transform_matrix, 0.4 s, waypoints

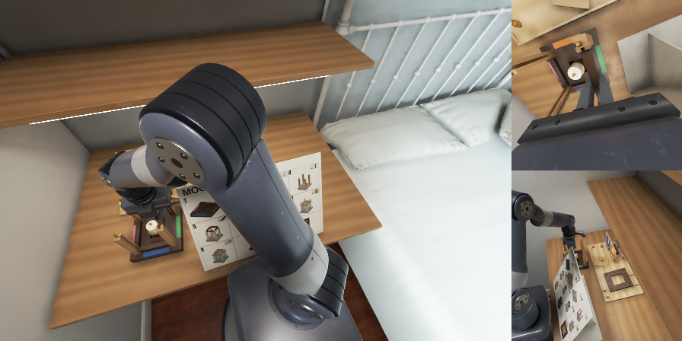R 355 327 150, 2 0 -100, -5 -100 0, 13. Base. Camera 12 134 735, 58 -17 -80, -28 -96 0
matrix: 0.999 -0.045 0.024 0.355 -0.045 -0.999 -0.003 0.327 0.024 0.002 -1.000 0.150; gripper: 0.013
base: 0.000 0.000 0.000

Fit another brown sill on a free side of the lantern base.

matrix: 0.999 -0.045 0.016 0.355 -0.045 -0.999 -0.002 0.327 0.016 0.001 -1.000 0.107; gripper: 0.000
